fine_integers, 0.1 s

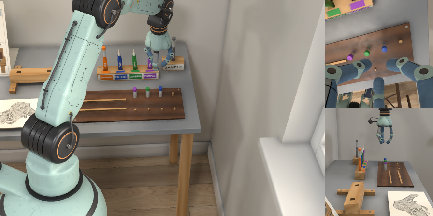R 528 -66 963, 0 2 -100, -29 -96 -1, 27, tips 0 -21 146, 18 11 146, -19 11 147. Base. Camera -658 -606 2015, 65 29 -70, 41 -91 1
52774,-6621,96258,-30921,4583,100,2667,0,-2126,14649,1810,1069,14645,-1888,1075,14686,0,0,0

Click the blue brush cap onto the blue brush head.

52612,-8131,91521,-30825,5731,45,2672,0,-2134,14649,1876,1130,14614,-1932,1131,14655,7,-2,0
